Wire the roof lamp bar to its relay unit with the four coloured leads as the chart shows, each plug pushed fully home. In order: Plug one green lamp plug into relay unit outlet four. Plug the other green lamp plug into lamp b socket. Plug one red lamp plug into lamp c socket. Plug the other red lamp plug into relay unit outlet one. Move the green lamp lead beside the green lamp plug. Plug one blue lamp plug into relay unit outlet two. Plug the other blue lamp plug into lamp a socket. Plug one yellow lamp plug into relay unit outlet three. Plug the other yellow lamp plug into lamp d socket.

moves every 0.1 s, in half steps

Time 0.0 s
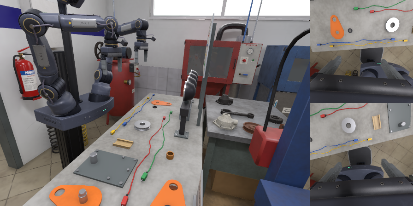C520 R443537468500600500457500410110e369482444 L476529537500600500457500410110e416482585

R498498500 L498498500
B501505504
B503518515
B505533529
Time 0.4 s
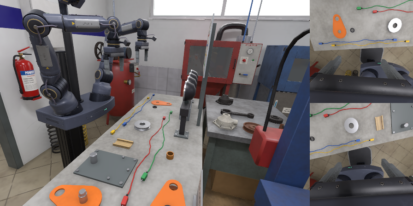C520 R447537474500600501460501409110e373482447 L478528543500600501460501409110e417482589

B506544538
B507547540
B506543536
L494498494 B505531527
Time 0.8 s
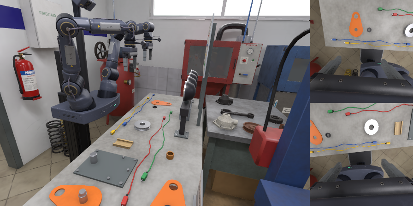C520 R463537499500600500469500405110e392482464 L486529572500600500469500405110e419482611

B502514512
hold
R494500490
hold
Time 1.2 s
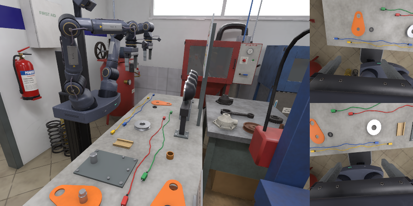C520 R464536503500600500471500404110e394482468 L486529576500600500471500404110e419482615

hold
hold
hold
hold
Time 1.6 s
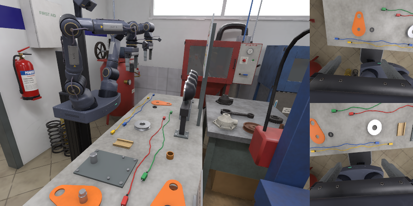C520 R464537504500600500471500404110e395482468 L486529577500600500471500404110e419482615

E494500
E475502
E453503
E442504
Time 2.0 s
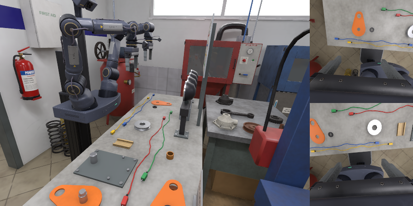C520 R464537504500600500471500404110e395482468 L486529576500600500471500404110e419482615

E453503
hold
hold
hold
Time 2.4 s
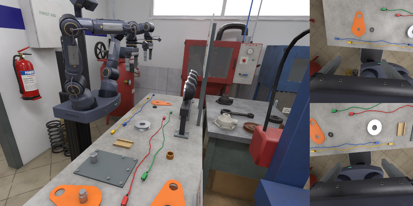C520 R464537503500600500471500404110e395482468 L486529576500600500471500404110e419482615

hold
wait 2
R500506485498504499460 L502506493501496498460
R504514470497510497460 L509516487501490496460
R509524445494516495460 L518530476502484493460
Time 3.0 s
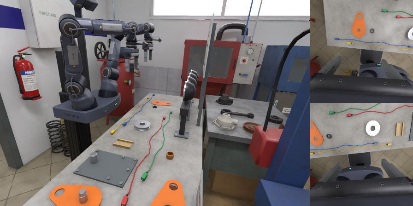C520 R465538500501600499468499405110e394482467 L487531575501600500475501403110e420482614

R514534425490522495500 L526540468505478490500
R517540414490524493500 L530546460507476490500
R516542410490526493460 L530548460505474488460
R515542408490526493460 L531548462504474486460
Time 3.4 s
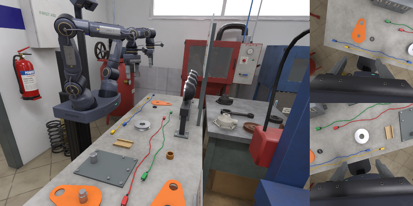C520 R469547482504600491451494413070e391482465 L494541567508600506493506400071e426482610

R515542408487526491460 L533548461504472486460
R517542406487528491473 L532550460505472488460
R516540410490526493500 L531548462505474488460
R516542410490526493500 L531548462505474488460
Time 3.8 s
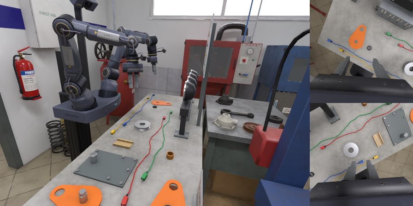C520 R472557462507598482434490425028e392483463 L502552558515598512515510402056e435483603

R516542410490526493500 L531548462505474488473
R515542408487528491500 L533550461506472486500
R517542406487528491500 L533550461506472486500
R515540408490526493500 L531548462505474488500
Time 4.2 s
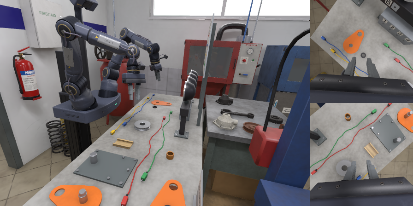C520 R476566441507596472420489441028e398485461 L509563549521596521536512407029e444485591

R514540411490526493500 L531548462505474488500
R516540410487526491500 L531548462505474488500
R515540408487526491500 L531548464504472486500
R514540411488526493500 L529548463504474486500
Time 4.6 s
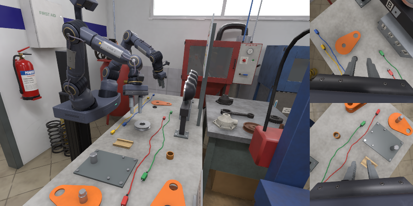C520 R480576421506593463409489460028e406489458 L516574541524593529555512417029e452490578

R516542410488528493500 L531548462507474488500
R516540412489526491500 L531546462505474488500
R514540411489526491500 L529550465505472488500
R515540415488526493500 L527548465505472488500
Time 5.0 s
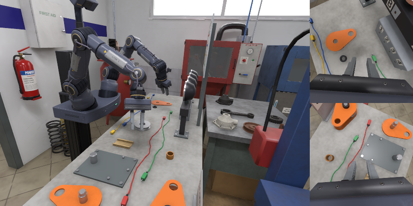C520 R483585400502589454402492480028e417496454 L523585532525589538572509431029e459500562

R519540420488526493500 L526546468505474488500
R523542429489526491500 L527544469504474486500
R526542438489526491500e554562478 L523542472506474486500
R529540450490524493500 L519540474505474488500
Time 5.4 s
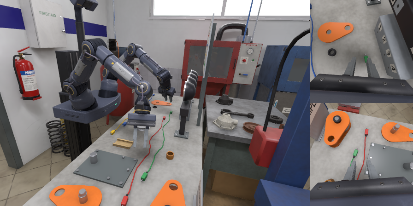C520 R488595384496585447400496501028e429508449 L529595525524585547585504448029e464513548

R528536461490520495500 L519534478504478491500
R521526473493516496500 L513526486504484493500
R514516483494510495500 L506518492502488493500
R504506493497504497500 L501506498
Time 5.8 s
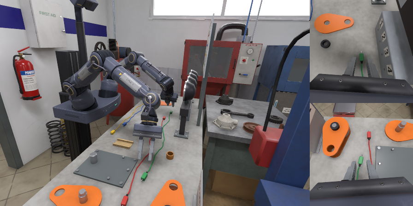C520 R493602377492582444401500513028e437519448 L532602521522582553592500461029e467523540

hold
L499498502500500500500
hold
hold
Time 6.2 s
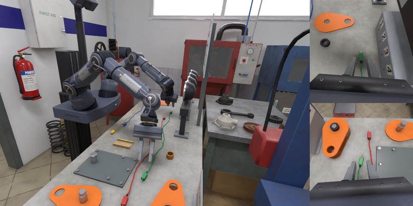C520 R493602376492582443401500514028e437519447 L532602520522582553592500461029e467524540

hold
hold
R499496504
R500494506 L499496504
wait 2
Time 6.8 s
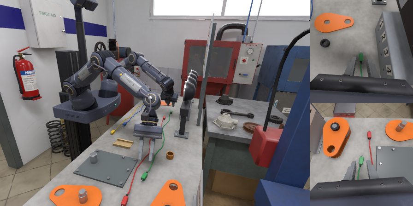C520 R493602377493582443401500514028e437519448 L532601521522582553592500461029e467524540

hold
R498504499500504500500 L500506506500498500500
R496514495500508500500 L501516510500496500500
R497528488498514501500 L503528516500492500500
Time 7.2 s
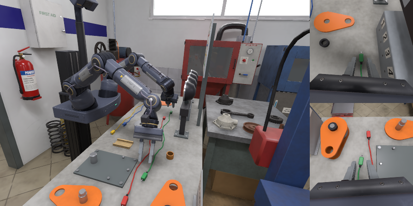C520 R493604376490582444402500518028e438521447 L533604522521582554593500463029e467525540

R497536484498516501500 L504538520500490500500
R498540486500516500500 L506542519500490500500
R497536488500512500500 L504538515500492500500
R496532493500508500500 L501532512
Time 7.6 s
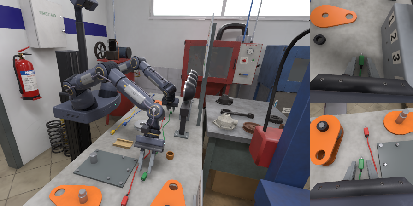C520 R493613372484582445404500528028e443531445 L534613525517582555595501470029e470530540

R498526499 L498526509
R499516502 L497518505
R498508501 L499510504
R498504501 L499504502
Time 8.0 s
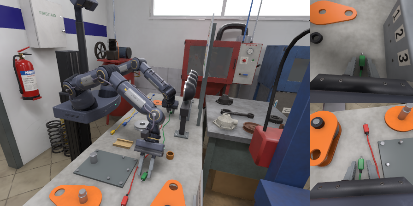C520 R493617372483582445404500529028e444534444 L534617526517582555595501469029e471533540

hold
hold
R499496502500500500472 L499498502498498501471
hold
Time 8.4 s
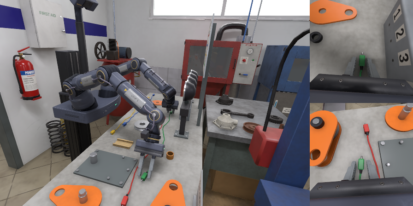C520 R493617371483582445404500529028e444534444 L534617526517582555595501470029e471533540

L499498502499500498500
hold
hold
hold
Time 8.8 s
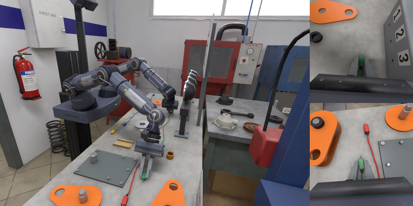C520 R493617371483582445404500529015e444535444 L534617525517582555595500470014e471533540

hold
hold
R497488505 L499490502
R496476507 L496478501
R490458509499496498500 L492460500500504500500
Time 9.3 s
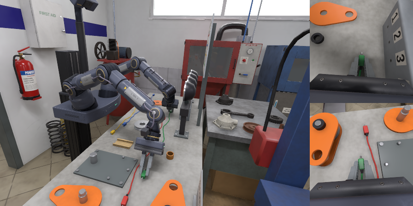C520 R492614372484582445404500529015e443533445 L534614525518582555595500469014e471531540

R483444513500492500500 L487446499500508500500
R476428519500488500500 L481430499500512500500e482448518
R470420527500484500500 L477420498501516502500
R471418537500478500500 L475420501501520502500
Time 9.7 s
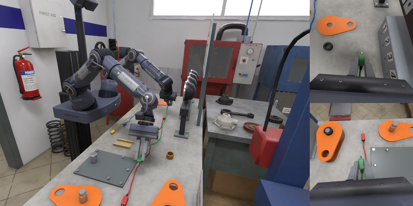C520 R487598377490582444402500518015e436517448 L530598525523582553591500459014e466519543

R476424548500474500500 L476426505500524500500
R489436562500474500500e448434523 L486438510500528500500
R505444574501472502500e455446525 L496444514500530500500
R519452588501470502500e463454529 L503452518500530500500
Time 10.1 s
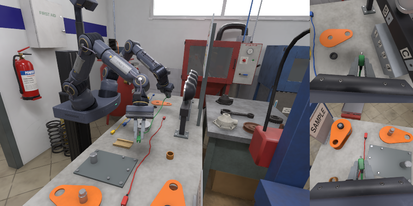C520 R486585391502582443400500496015e424500454 L528585526534582547580500441014e459505550

R527458594500470500500 L506460521500530500500
R532460597500468500500 L509460523500532500500
R530460596500468500500 L508460521500532500500
R530460597500468500500 L508462521500530500500
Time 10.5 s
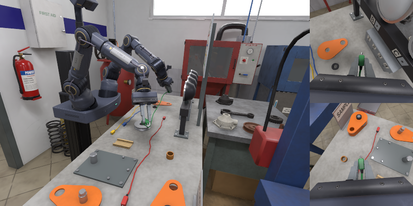C520 R494576412516582445404500472015e417493461 L530576531544582537564501423014e455497560

R531462599500468500500 L508462521500530500500
R531466599500470500500 L510466520498532501500
R533472599500470500500 L510472520498530501500
R534480603500470500500 L510480522500528500500
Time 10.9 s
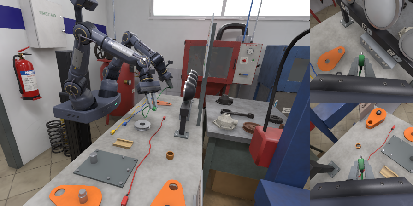C520 R501570433528582450413500451015e413489466 L532570535551582526544500410014e452491570

R533488601500472500500 L512488519500528500500
R534496605502472499500 L514494519500528500500
R534502603502474499500 L514500519500526500500
R534502605500474500500 L514504519500526500500
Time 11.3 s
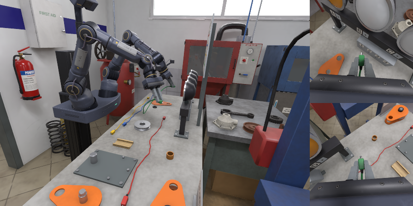C520 R509569456538582457425500434015e416488471 L536569539555582515525501403014e451489579

R532502603500474500500e524508520 L514504519499524498500
R532504605500474500500e526510519 L514502519499524498500
R534504605500474500500 L514502519500526500500
R534502605502474499500 L514502519498526501500
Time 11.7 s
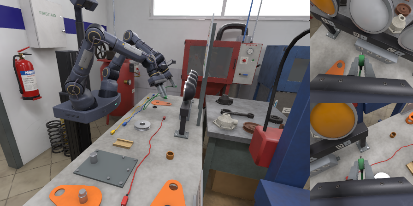C520 R517570479545582465440499420015e421490476 L539570543558582503505500400014e451489586

R532502603502474499500 L512504519498526501500
R532504603499474498500 L511504518500526500500
R531506601499474498500 L513502517500524500500
R528512592500476500500 L511504516500522500500
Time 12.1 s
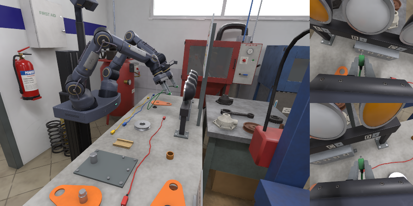C520 R525572501552582475456500410015e428493483 L543572547557582492487500401014e452489593

R525524578500480500500 L510506514500520500500
R520544561502484499500 L507512509500518500500
R514560542502486499500 L506514505500514500500
R509580523500488500500 L504518501500510500500
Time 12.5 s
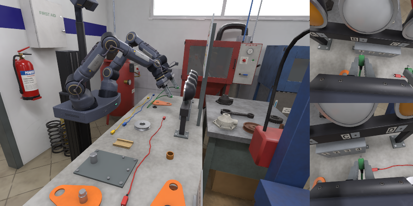C520 R530583513554582481467500405015e436498489 L545575549556582485474500403014e454491597

R505590509500492500500e537534512 L503520497500506500500
R504590501e537536512 L503522497500504500500
R505580496501498498500e532534516 L503518497
R503564497 L504514499500502500500
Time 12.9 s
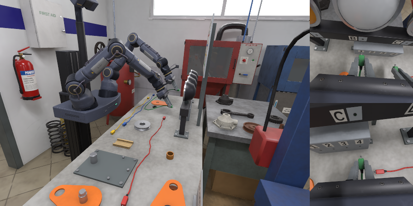C520 R531602513555582483470500405015e443506493 L546579548555582484472500404014e457493597

R501548498500498500500 L503510497
R501528498 L503506497
R501518496 L501504498
R499508498
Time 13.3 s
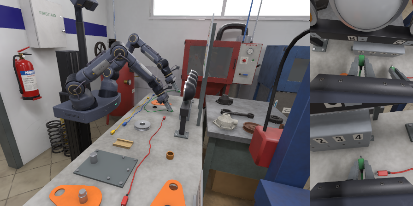C520 R532609513555582483471500404015e446510495 L547581548555582483471500404014e459494597

hold
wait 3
R497498497 L497498497
hold
L497498497
